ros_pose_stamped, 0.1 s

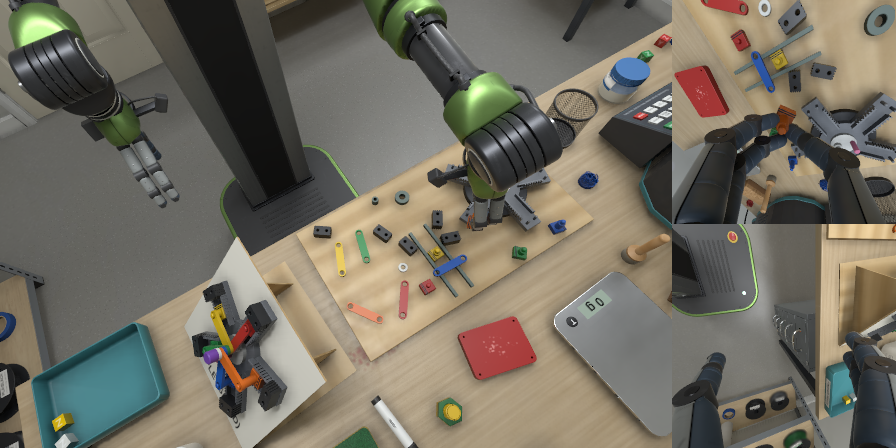R 191 -221 164, 29 0 -96, 96 0 29, 126, tips 0 -75 146, 12 74 147, -12 74 147. L 544 225 125, 21 5 -98, -84 51 -16, 1, tips 0 9 146, 12 -13 147, -12 -3 145. Base. Camera 685 -86 697, -40 15 -90, 50 86 -8
right_pose: {position: {x: 0.1912, y: -0.2211, z: 0.1637}, orientation: {x: 0.700, y: 0.699, z: 0.106, w: 0.104}}
right_gripper: {position: 0.1261}
right_thumb: {thumb_x: 0.0000, thumb_y: -0.0749, thumb_z: 0.1456}
right_index: {index_x: 0.0115, index_y: 0.0737, index_z: 0.1467}
right_middle: {middle_x: -0.0115, middle_y: 0.0737, middle_z: 0.1467}
left_pose: {position: {x: 0.5438, y: 0.2247, z: 0.1250}, orientation: {x: -0.492, y: 0.863, z: -0.032, w: 0.106}}
left_gripper: {position: 0.0006}
left_thumb: {thumb_x: 0.0000, thumb_y: 0.0094, thumb_z: 0.1456}
left_index: {index_x: 0.0115, index_y: -0.0133, index_z: 0.1467}
left_middle: {middle_x: -0.0115, middle_y: -0.0032, middle_z: 0.1448}
base: {forward: 0.0000, left: 0.0000, turn_left: 0.000}

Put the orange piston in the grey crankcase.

right_pose: {position: {x: 0.1915, y: -0.2214, z: 0.1635}, orientation: {x: 0.700, y: 0.699, z: 0.106, w: 0.105}}
right_index: {index_x: 0.0115, index_y: 0.0736, index_z: 0.1468}
right_middle: {middle_x: -0.0115, middle_y: 0.0736, middle_z: 0.1468}
left_pose: {position: {x: 0.5292, y: 0.2442, z: 0.1304}, orientation: {x: -0.643, y: 0.751, z: -0.071, w: 0.131}}
left_gripper: {position: 0.0004}
left_thumb: {thumb_x: 0.0000, thumb_y: 0.0040, thumb_z: 0.1430}
left_index: {index_x: 0.0115, index_y: -0.0056, index_z: 0.1438}
left_middle: {middle_x: -0.0115, middle_y: -0.0038, middle_z: 0.1449}
base: {forward: -0.0001, left: 0.0002, turn_left: 0.000}
